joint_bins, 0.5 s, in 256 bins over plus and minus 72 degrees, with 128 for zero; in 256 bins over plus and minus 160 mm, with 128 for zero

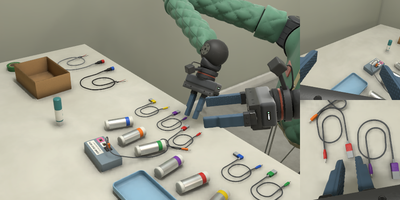R joints 106 20 -98 132 -109 64 67, 513 165 43, 31 39 -87, 78 -62 0, 20. L joints 59 125 -50 141 53 -16 -130, 519 533 276, 97 -12 -22, -16 -97 -18, 110. Torso joints 484. Camera 632 1162 651, 2 -87 -49, -100 -3 2

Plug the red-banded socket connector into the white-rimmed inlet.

126 126 126 125 125 128 129 45 128 128 128 128 128 128 128 255 128
